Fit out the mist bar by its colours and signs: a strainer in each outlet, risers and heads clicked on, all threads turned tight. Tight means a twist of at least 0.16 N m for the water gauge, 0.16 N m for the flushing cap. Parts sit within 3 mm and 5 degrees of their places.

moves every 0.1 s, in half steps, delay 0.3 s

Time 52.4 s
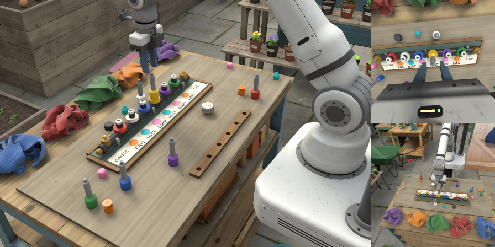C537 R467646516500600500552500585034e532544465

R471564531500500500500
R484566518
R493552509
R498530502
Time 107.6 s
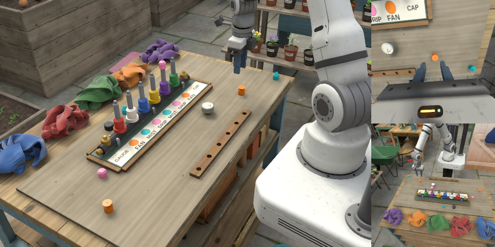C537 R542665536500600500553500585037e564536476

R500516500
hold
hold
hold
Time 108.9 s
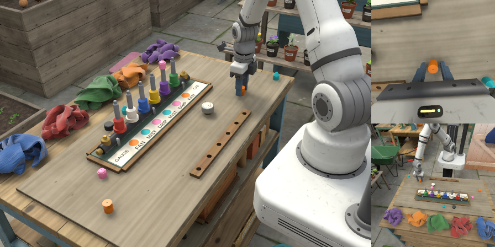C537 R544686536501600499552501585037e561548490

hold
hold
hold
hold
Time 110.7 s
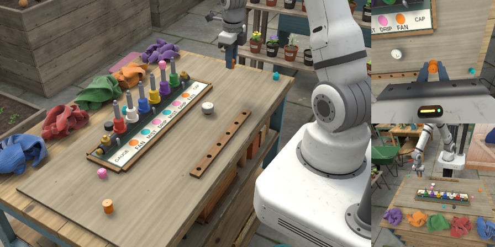C537 R532657537501600499553500585023e562536474

R402472505
R400480505
R400486505
R404492505
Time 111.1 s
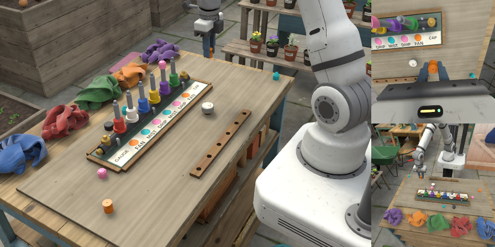C537 R513648538501600499553500585023e555537472

R412498504
R438508502
R464516501
R486512501
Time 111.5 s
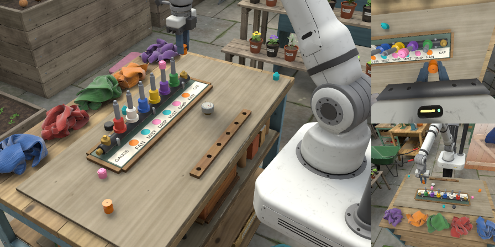C537 R491645539501600499553500585023e545542474

R496504500
hold
hold
R502504500
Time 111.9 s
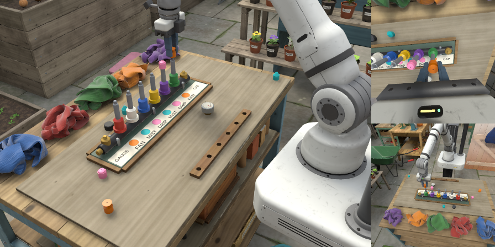C537 R484647539501600499553500585023e539547476

R502510498
R502518498
R500522500
R502530500500500500500
R502534500
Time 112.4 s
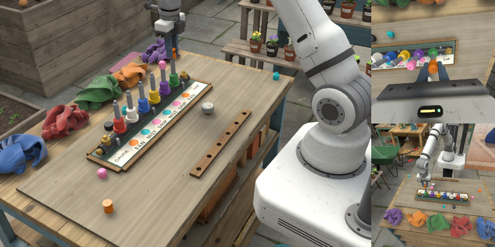C537 R484649539501600499553500585023e539547476

R502532500
R502524500
R502510500
R502498500
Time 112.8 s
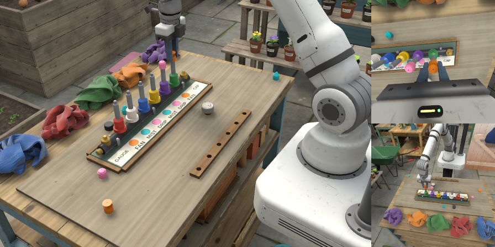C537 R484651539500600500553500585023e538548477

R502494498
hold
hold
hold
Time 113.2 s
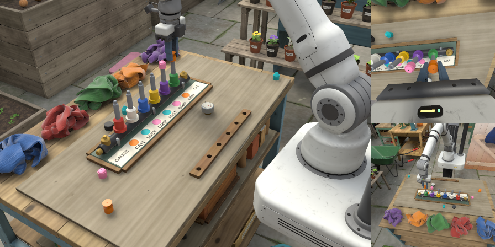C537 R484651539500600500553500585023e538548477

R500494500500500500514
hold
hold
hold
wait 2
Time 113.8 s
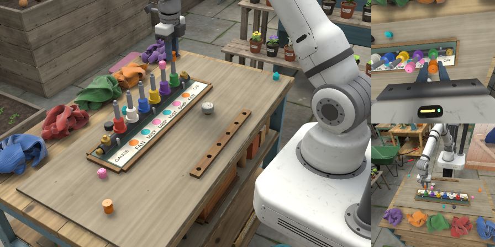C537 R484651539501600500553500585029e538548477

R502486500
R502464500
R506444501
R516436502
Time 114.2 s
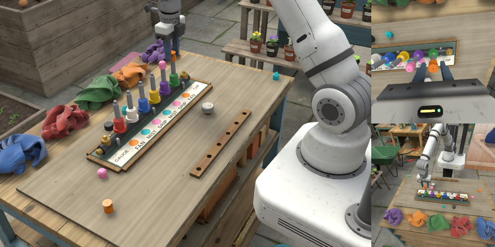C537 R484650539501600500553500585037e538548477

R541448508
R570470516
R592490522
R603498523
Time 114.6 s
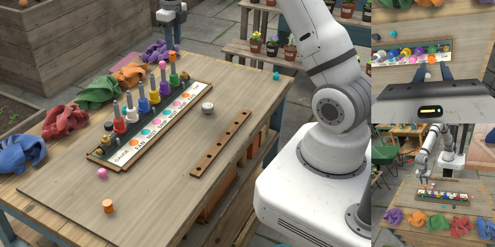C537 R487638540500600500553500585037e542544474

R605500522
R605500522
R605500524
R605498524
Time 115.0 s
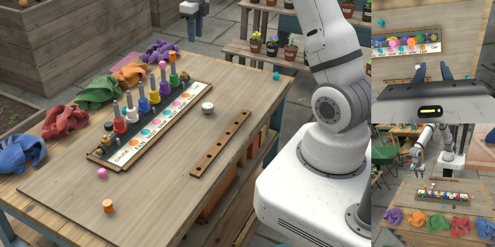C537 R507636544500600500553500585037e551539473

R603500525
R603504525
R603510523
R603516523
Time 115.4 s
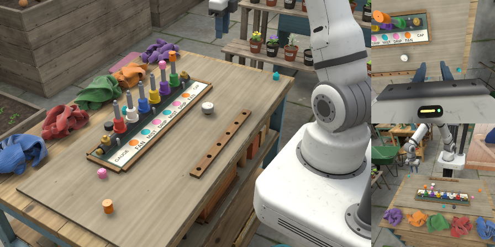C537 R530636550500600499553501585037e562535473

R601524523
R598536521
R590548520
R582558518502500498500
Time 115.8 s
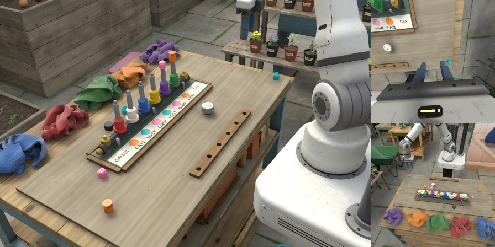C537 R552639555500600499553501585037e571534475

R570572516
R557582513
R543590510
R529594507
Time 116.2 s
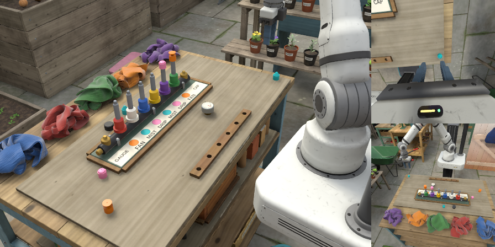C537 R571650559500600500553500585037e578537481

R516586504
R508566501
R504538500
R502514498
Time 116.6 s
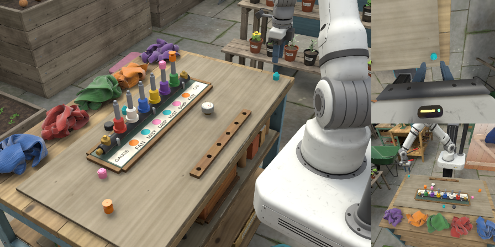C537 R579670561500600499552500585037e581545491

R500502500
R500500500
hold
R500510498
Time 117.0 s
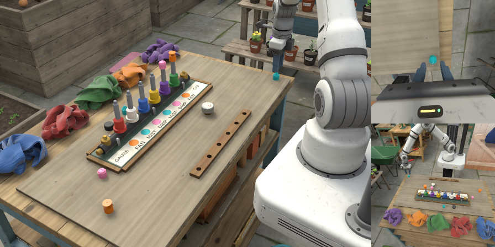C537 R580677561501600500553500585037e582550496

R498530498
R498544500
R500544502
R500530500
R500512500
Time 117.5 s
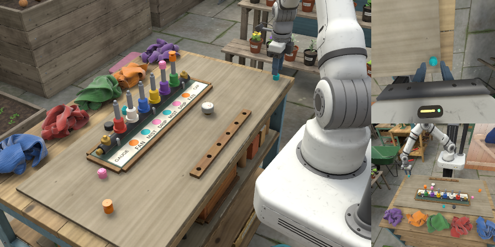C537 R580681560501600500553500585037e581552498

hold
hold
R502500498500500500463
hold
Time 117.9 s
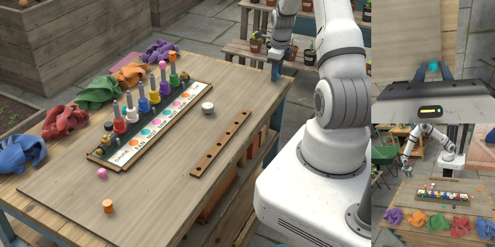C537 R580687561501600500552500585037e581555501

R500500500
hold
hold
hold
hold
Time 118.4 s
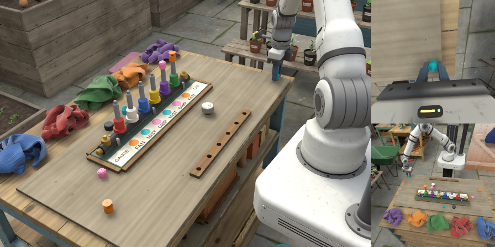C537 R580687560501600500552500585023e581555501

hold
R498476498
R496450498
R487430493
R475422490
R460422486
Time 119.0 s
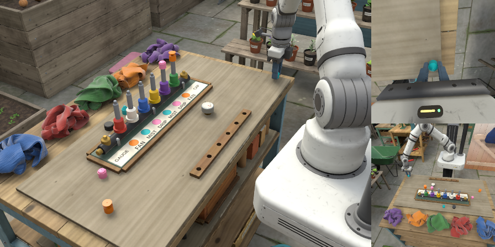C537 R579683560501600500553500585023e581554500

R450426481
R439434474
R429440470
R421448467
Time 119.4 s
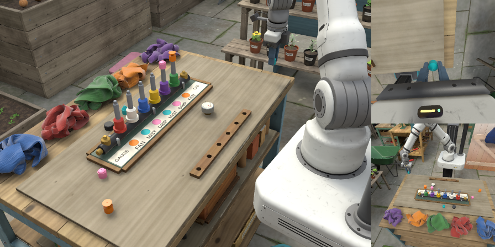C537 R573667558501600500553499585023e579545491

R414454464
R412462462
R410466462
R408472460
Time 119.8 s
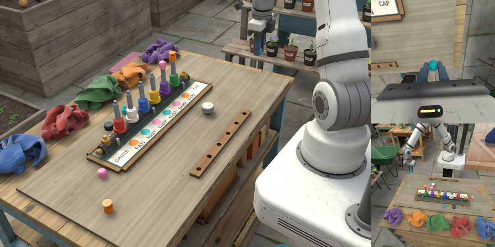C537 R557655551501600500553499585023e573538481

R406476461
R406480461
R404482461498500502500
R404486461
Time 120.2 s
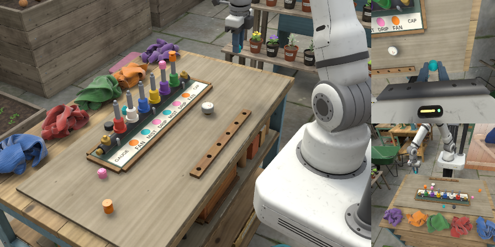C537 R537648543501600500553499585023e566534473

R406488461
R404490461
R404492459
R404494459
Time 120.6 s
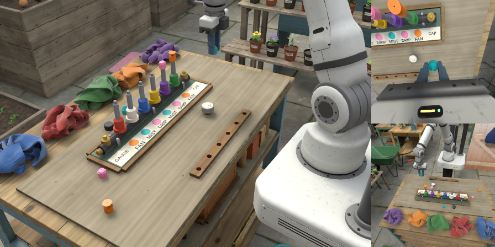C537 R517644534501600500553500585023e558534468

R406496459
R406496459
R404498461
R406506461
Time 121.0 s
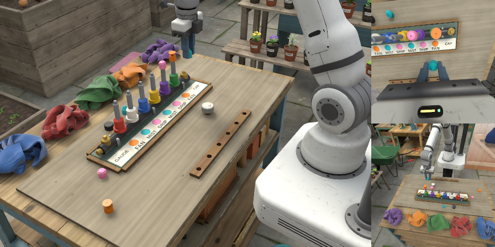C537 R498643526501600500553500585023e549535465

R414512464
R439520474
R466526485
R487518495
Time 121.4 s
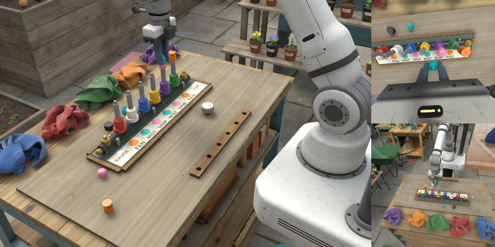C537 R475643516501600500553499585023e539539463

R496506500
hold
hold
R502506500
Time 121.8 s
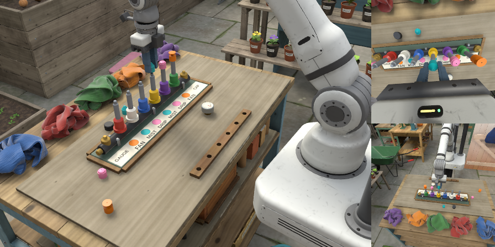C537 R469647514501600500553500585023e533543463

R504516498
R504522498
R502526500
R502530500
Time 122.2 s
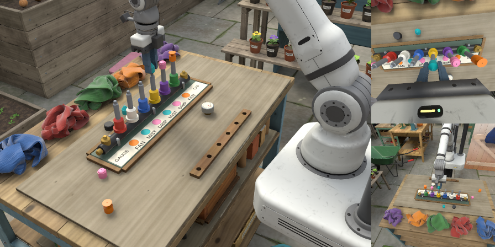C537 R469648514501600500553500585023e533543464

R502534500
R502528500
R502526500
R502512500
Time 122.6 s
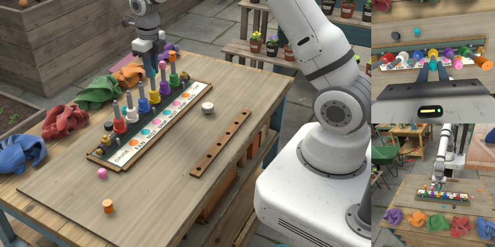C537 R469652513500600500553500585023e532544464

R502498500
R502496500
R502494500
hold
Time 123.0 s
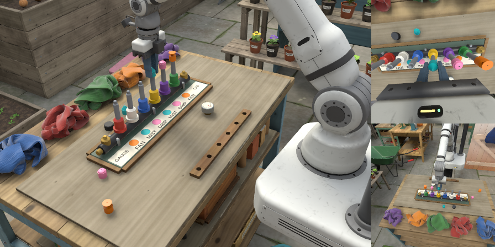C537 R469652513500600500553500585022e532544464

hold
R502494500500500500514
hold
hold
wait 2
